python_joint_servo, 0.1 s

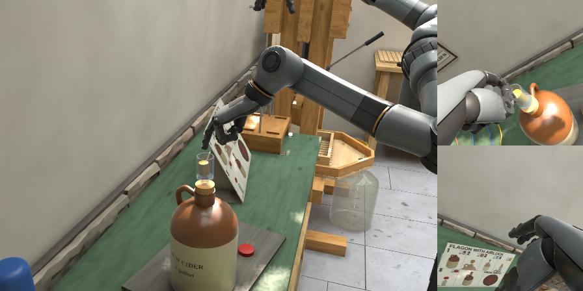R joints 103 41 -53 79 -109 100 -124, 557 32 1480, 0 0 -100, 100 0 0, 96, tips 17 -13 122, 29 106 123, 6 107 125, -18 107 121. L joints -39 66 40 132 56 -77 45, 393 517 1220, -5 -3 -100, -87 -49 6, 0, tips 36 -78 95, 30 -110 121, 6 -40 65, -13 -38 60. Torso joints 864. Camera -71 1270 1622, 50 -76 -41, -83 -56 3
right.servo_j([1.804, 0.716, -0.922, 1.379, -1.898, 1.744, -2.170])
right.gripper.move(0.096)
right.move_thumb(0.017, -0.013, 0.122)
right.move_index(0.029, 0.106, 0.123)
right.move_middle(0.006, 0.107, 0.125)
right.move_ring(-0.018, 0.107, 0.121)
left.servo_j([-0.681, 1.144, 0.702, 2.299, 0.972, -1.350, 0.778])
left.gripper.move(0.000)
left.move_thumb(0.036, -0.078, 0.095)
left.move_index(0.030, -0.110, 0.121)
left.move_middle(0.006, -0.040, 0.065)
left.move_ring(-0.013, -0.038, 0.060)
torso.move(0.864)

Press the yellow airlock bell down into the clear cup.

left.servo_j([-0.688, 1.130, 0.667, 2.296, 0.939, -1.320, 0.779])
left.gripper.move(0.001)
left.move_thumb(0.035, -0.077, 0.095)
left.move_ring(-0.013, -0.038, 0.059)
